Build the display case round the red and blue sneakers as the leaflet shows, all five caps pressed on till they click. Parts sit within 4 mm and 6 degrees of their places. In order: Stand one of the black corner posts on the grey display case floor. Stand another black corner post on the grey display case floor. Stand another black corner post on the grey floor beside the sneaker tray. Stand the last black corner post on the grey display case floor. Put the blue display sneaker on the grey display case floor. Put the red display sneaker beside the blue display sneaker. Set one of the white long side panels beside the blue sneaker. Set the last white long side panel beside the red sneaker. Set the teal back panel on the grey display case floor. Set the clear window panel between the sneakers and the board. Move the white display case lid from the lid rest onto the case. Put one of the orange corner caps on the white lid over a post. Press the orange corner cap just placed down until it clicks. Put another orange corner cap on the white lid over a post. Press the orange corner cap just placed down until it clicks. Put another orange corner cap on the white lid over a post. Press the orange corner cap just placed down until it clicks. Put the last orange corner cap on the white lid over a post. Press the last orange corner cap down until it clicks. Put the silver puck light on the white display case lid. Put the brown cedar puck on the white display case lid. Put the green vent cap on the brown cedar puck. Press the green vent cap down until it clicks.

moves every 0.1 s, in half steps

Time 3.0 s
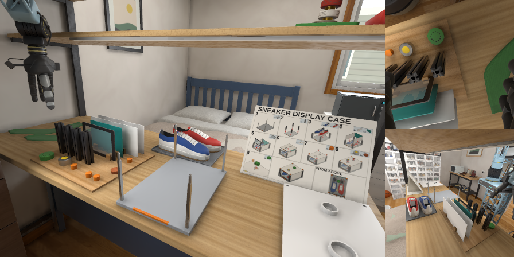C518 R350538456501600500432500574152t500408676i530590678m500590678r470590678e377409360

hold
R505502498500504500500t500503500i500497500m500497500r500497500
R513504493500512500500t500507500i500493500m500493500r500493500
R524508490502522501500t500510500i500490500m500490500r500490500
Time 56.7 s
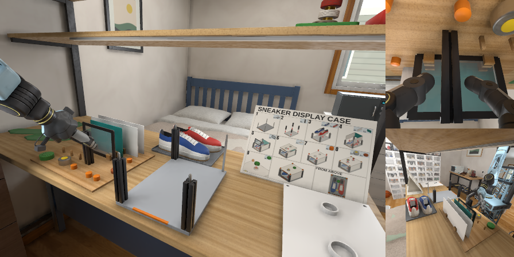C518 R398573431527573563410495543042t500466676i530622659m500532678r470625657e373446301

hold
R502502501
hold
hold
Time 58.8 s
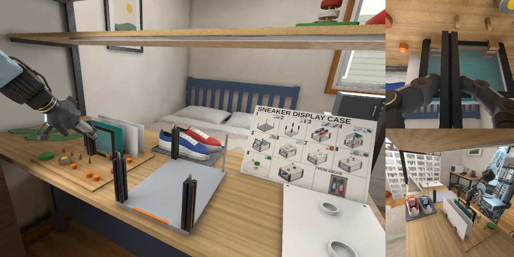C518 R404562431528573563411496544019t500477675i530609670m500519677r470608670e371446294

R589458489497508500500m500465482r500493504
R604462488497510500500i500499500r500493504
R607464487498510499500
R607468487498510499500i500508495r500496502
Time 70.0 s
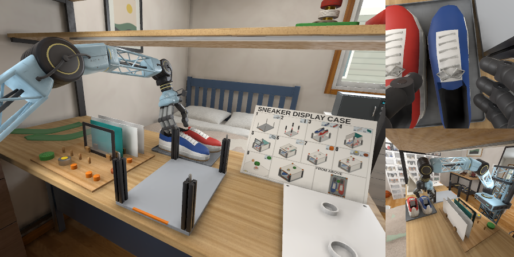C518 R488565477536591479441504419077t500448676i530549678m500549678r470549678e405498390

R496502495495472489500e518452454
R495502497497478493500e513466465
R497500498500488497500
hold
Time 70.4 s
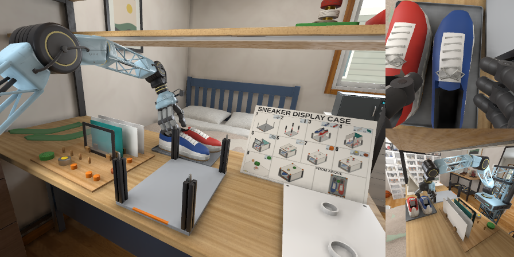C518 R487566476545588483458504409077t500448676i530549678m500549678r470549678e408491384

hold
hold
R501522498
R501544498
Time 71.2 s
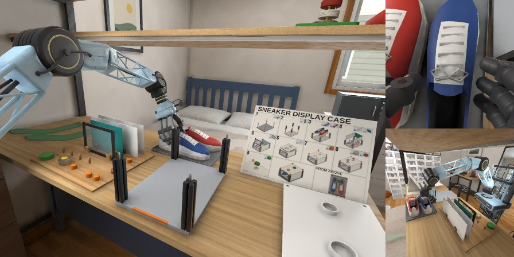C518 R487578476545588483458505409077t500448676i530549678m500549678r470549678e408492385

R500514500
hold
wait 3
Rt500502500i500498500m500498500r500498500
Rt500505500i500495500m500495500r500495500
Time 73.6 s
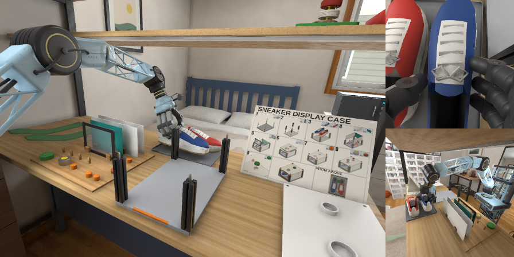C518 R485569477548585480455505411062t500456675i530534678m500542678r470541678e407492385

R463408518491518471500
R471412514491522471500e468536539
R494420505491528474500e495550538
R520430497496532478500e516560540
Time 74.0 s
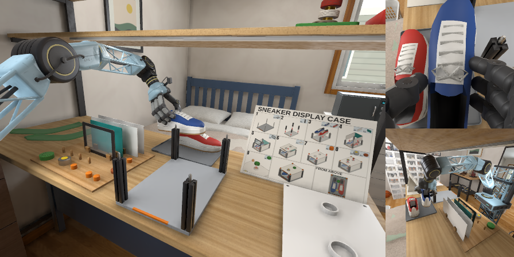C518 R481553479558576469444509418061t500456675i530534678m500541678r470541678e401498392

R550448481503534485500
R566464468509536491500
R572480457511536498500
R562492453512536501500
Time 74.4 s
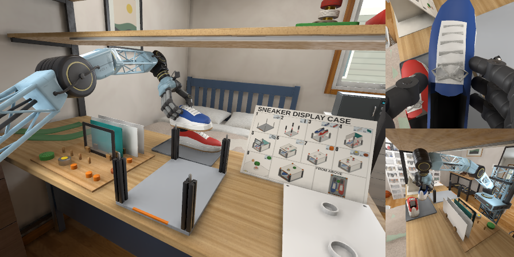C518 R493545472552575458424517437061t500457675i530534678m500541678r470541678e410508396

R550500450512536501500
R542506447512536501500
R538510446512536504500
R539512444511536505500
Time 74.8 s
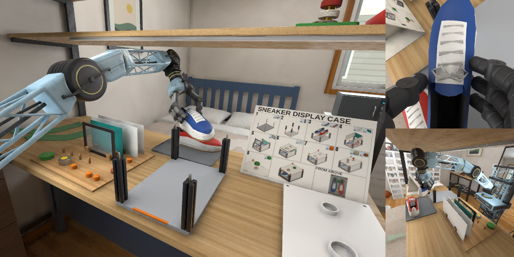C518 R502547461539580454411520460061t500457675i530534678m500541678r470541678e419510393

R544516445511536505500
R546520445510536507500
R543524442510536507500
R540530440508536506500
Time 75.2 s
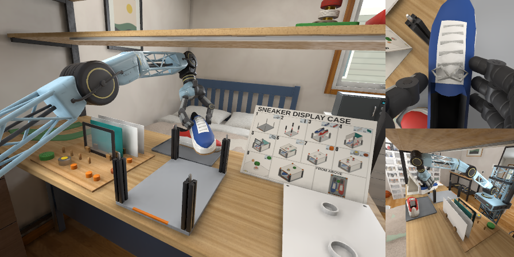C518 R509551451525584452403519482061t500457675i530534678m500541678r470541678e429511389

R529534437505538506500e528488471
R523534433505538506500e523478470
R511538429505538506500e516464463
R497536427504536508500e511454454
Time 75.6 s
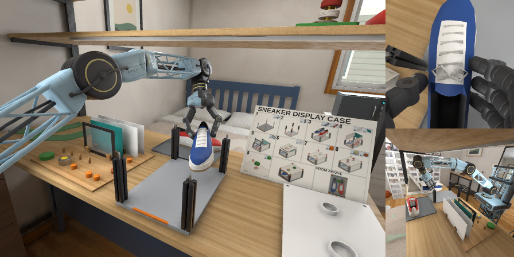C518 R514560436507587452402515513061t500457675i530534678m500541678r470541678e434506382

R477532425504536508500e496440453
R458528424503536510500e483430451
R432514430499530509500
R415502440496522509500
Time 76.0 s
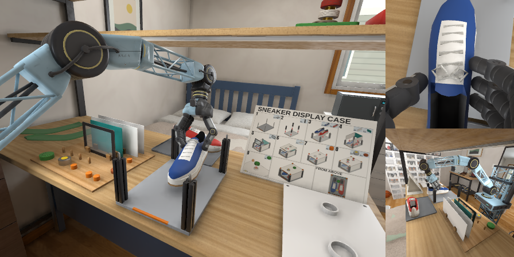C518 R503566421491588453407509535061t500457675i530534678m500541678r470541678e431492372

R406496456494514508500
R411496467495510507500
R432510479495506507500
R455522488
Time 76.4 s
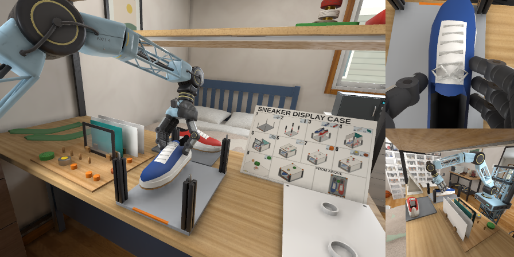C518 R487567414484586452409506541061t500457675i530534678m500541678r470541678e422481366

R478530497
R492526501499500502500
R500516500
R502506501
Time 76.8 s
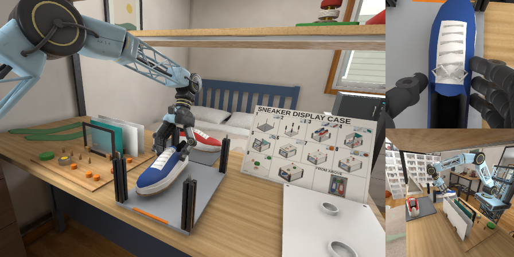C518 R485573414483586451409506541061t500457675i530534678m500541678r470541678e421481366

hold
hold
hold
R500504500502502501500
R501512498505504503500
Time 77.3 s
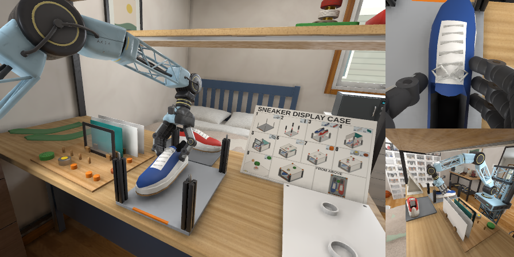C518 R485573414483586451409506541061t500457675i530534678m500541678r470541678e422481366

R501514498
R500512500
R499512502
R500512500
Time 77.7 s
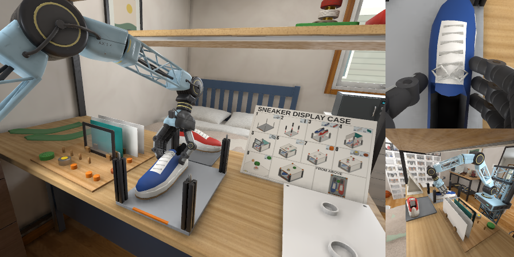C518 R485576415481587453409503542061t500457675i530534678m500541678r470541678e423482366

R501506498
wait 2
R500500500t500511498i500494499m500494499r500494499
Rt500499500i500499500m500500501r500499500
Ri500501500m500501500r500501500
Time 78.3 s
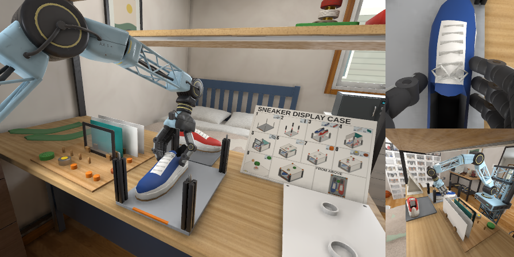C518 R485577414481587453409503542062t500456675i530534678m500541678r470541678e423482366

hold
Rt500501500i500501500m500501500r500501500
Rt500501500i500501500m500501500r500501500
Rt500497500i500505500m500505500r500505500
Rt500493500i500514500m500509500r500509500
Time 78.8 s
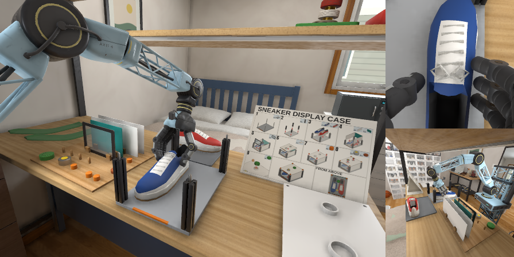C518 R485577414481586453409503542071t500452676i530538678m500546678r470545678e423482366

Rt500489500i500520500m500512500r500512500
Rt500491500i500513500m500507500r500507500
R500500500t500497500m500502500
hold
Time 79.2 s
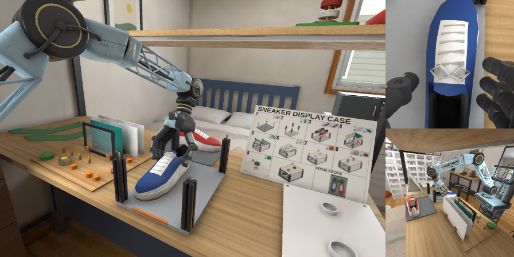C518 R485577414481586453409503542087t500443676i530554678m500554678r470554678e423482366

R500488500i500499500r500499500
R500464500m500499500
R500444500
R500436500
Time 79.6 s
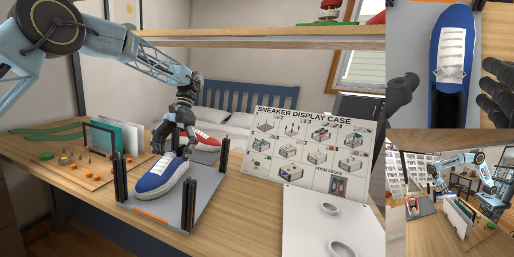C518 R485571414481587453409503542086t500444676i530553678m500554678r470553678e422480365

R490446493499504502500
R474466482495512504500
R457488460497520505500
R447504440500524507500e470458459
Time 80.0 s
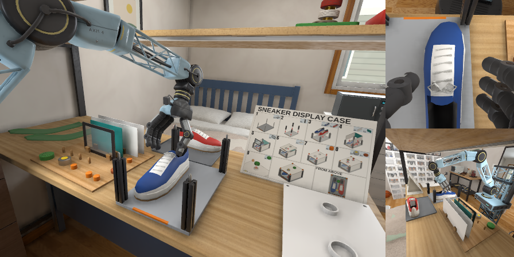C518 R479564409475585454414502551086t500444676i530553678m500553678r470553678e420476361

R449500427508526503500
R463492427518526495500
R480484445524524487500
R494484474524522483500
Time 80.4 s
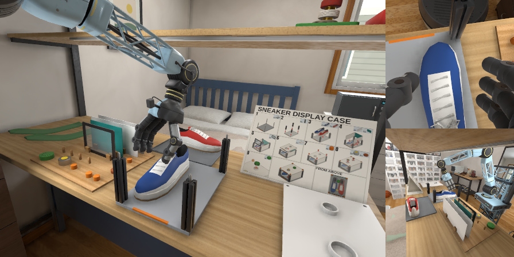C518 R472563397473591470424499565086t500444676i530553678m500553678r470553678e411464346

R498492513520522482500
R502500543515522482500
R501504554512520484500
R500508552506516487500
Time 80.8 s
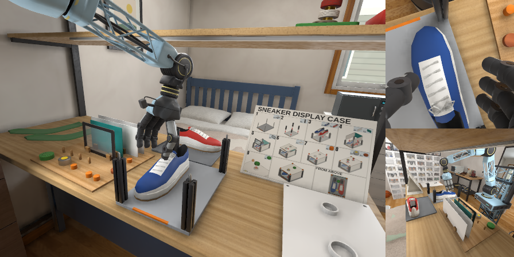C518 R472563405481597483434500575086t500444676i530553678m500553678r470553678e406460341

R500506534505510493500
hold
hold
R498498499500500500500
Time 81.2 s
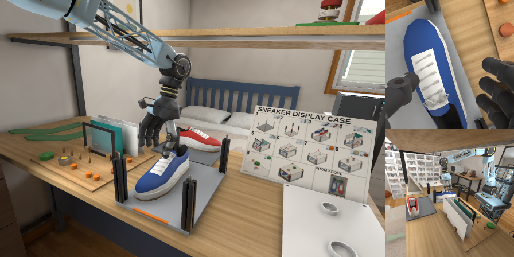C518 R473563408482597484436501577086t500444676i530553678m500553678r470553678e406461343

hold
R500500500
R500500500
R497500500 B501500500
R491500499 B503500499
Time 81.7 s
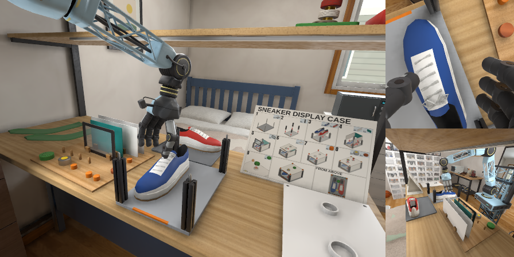C518 R472563409482597484437501577086t500444676i530553678m500553678r470553678e406461343

R489500495 B506500497
R487500491 B508500495
R485500487 B510500493
R479500485500498500500 B511500492
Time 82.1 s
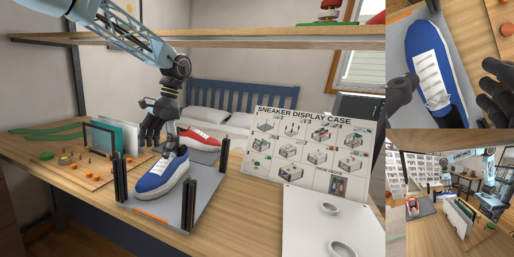C518 R473563408482597485438501578086t500444676i530553678m500553678r470553678e407459342

R473498486 B513500492
R467500488500496500500 B515500491
R465500488 B516500490
R464500486 B516500490
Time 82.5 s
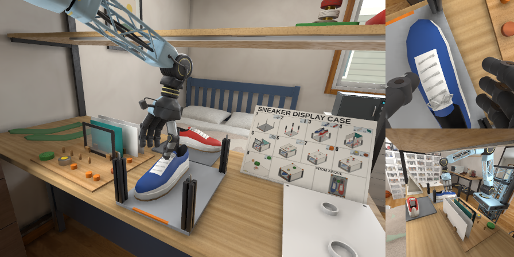C518 R474564407482597485438501578086t500444676i530553678m500553678r470553678e408457342

R464498486500498500500 B516500490
R462500490500496500500 B517500490
R461500490499494502500 B517500489
R461500490 B517500490
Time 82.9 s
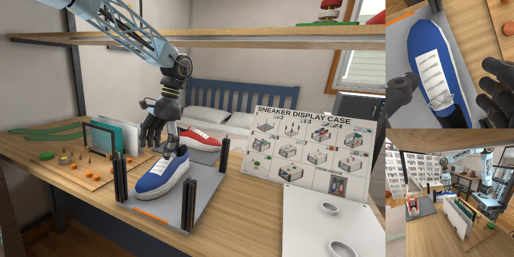C518 R474564407482597485438501578086t500444676i530553678m500553678r470553678e410454341

R462498489500496500500 B515500490
R465498493500496500500 B514500491
R466498494500496500500 B512500492
R473500496 B511500494
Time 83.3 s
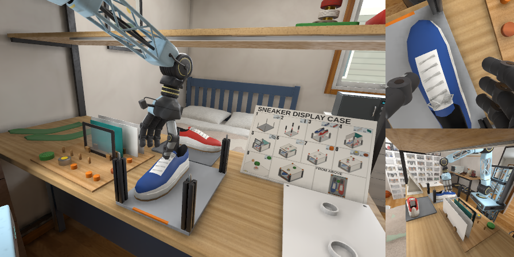C518 R474563407482597485438501578086t500444676i530553678m500553678r470553678e412452340

R474502497500498500500 B509500495
R480500498500496500500 B507500496
R486498501 B505500497
R490498501
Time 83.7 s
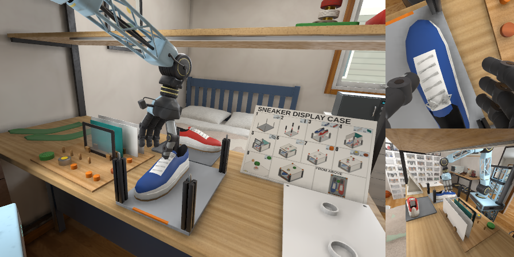C518 R473563408482597485437501578086t500444676i530553678m500553678r470553678e412452340

R494500503
R495500504
R495500504500498500500
hold
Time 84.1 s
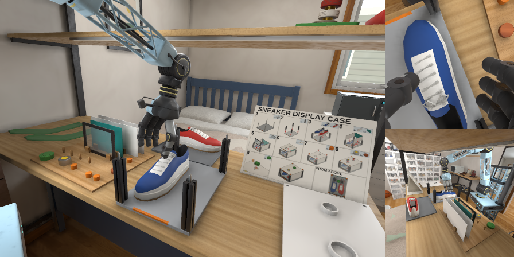C518 R472563408482597484437501577086t500444676i530553678m500553678r470553678e412452340

R500500500
hold
hold
hold
R498494492499510502500
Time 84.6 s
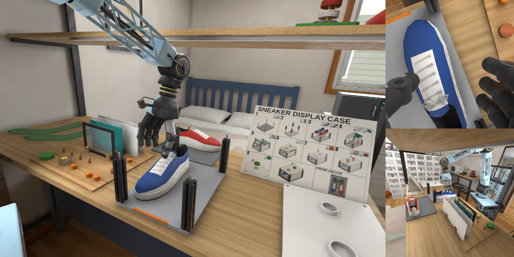C518 R472563408482597484437501577086t500444676i530553678m500553678r470553678e412452340

R495490484498520503500
R495484472498530503500
R495482468495534504500
R497480464495538504500
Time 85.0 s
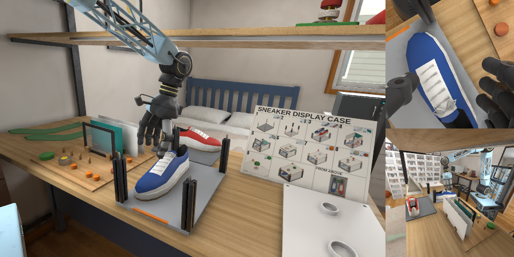C518 R471561404477596486452501588086t500444676i530553678m500553678r470553678e411451337

R503482465496540507500
R509482468496540507500
R518482471497538505500
R532484476497538505500
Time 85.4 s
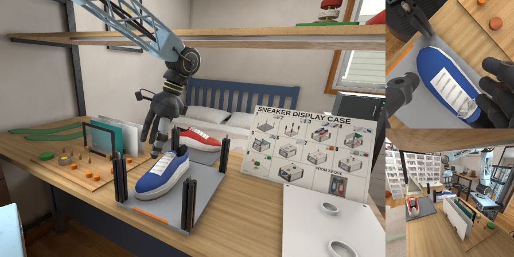C518 R472557397471595492478502597086t500444676i530553678m500553678r470553678e410450333

R550488484497538505500
R572500506498538503500
R590510527499536502500
R596524549499536502500
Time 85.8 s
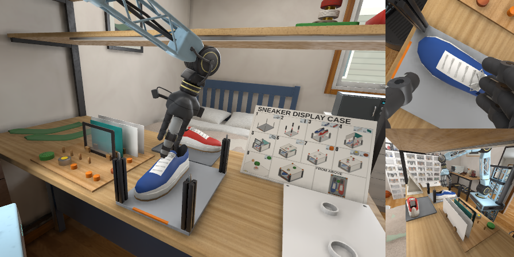C518 R483556397467594498501502600086t500444676i530553678m500553678r470553678e418452338

R590534564499534502500
R577540575501534503500
R570544583503534502500
R563546588503532502500e554546567
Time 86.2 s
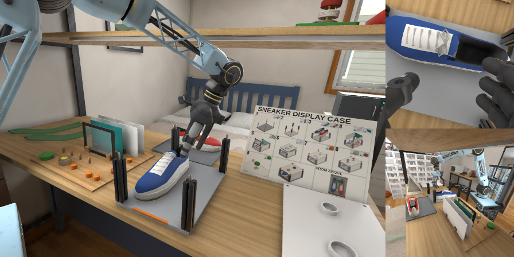C518 R501562410465594505525504597086t500444676i530553678m500553678r470553678e432460352

R558546592503530502500e551550568
R556542596504528505500e553554564
R558534597506524506500
R560522598508512507500
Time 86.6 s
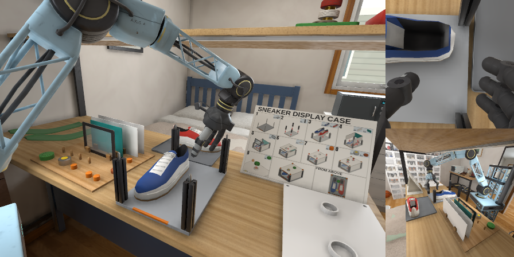C518 R515572431464592515546503589086t500444676i530553678m500553678r470553678e444472366

R561512596505502507500
R557500587504490505500
R547494579503482504500e573582538
R538486576502478501500e567582535
